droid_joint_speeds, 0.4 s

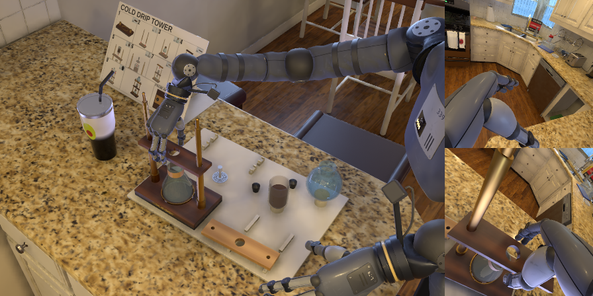R joints 63 20 -42 53 70 -73 -38, 697 -149 196, -3 1 -100, 58 81 -1, 63, tips 15 8 125, 24 86 126, 6 86 125, -10 42 58, -22 41 53. L joints 9 49 35 140 53 -92 85, 451 368 438, 63 -50 -59, -65 -76 -5, 96, tips 15 12 123, 21 -106 124, 4 -106 125, -13 -107 122, -28 -104 102. Torso joints 887. Base. Camera 552 806 1110, 1 -73 -69, -100 -1 0

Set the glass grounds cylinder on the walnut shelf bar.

[0.01, 0.00, 0.00, 0.01, 0.00, -0.02, 0.01, 0.25, 0.000, -0.011, 0.000, 0.000, 0.012, 0.000, 0.000, 0.013, 0.000, 0.000, -0.004, 0.011, 0.000, -0.001, 0.009, 0.00, 0.00, 0.00, 0.00, 0.00, 0.00, 0.00, 0.00, 0.000, 0.000, 0.000, 0.000, 0.000, 0.000, 0.000, 0.000, 0.000, 0.000, 0.000, 0.000, 0.000, 0.000, 0.000, 0.000, 0.000, 0.000, 0.000]
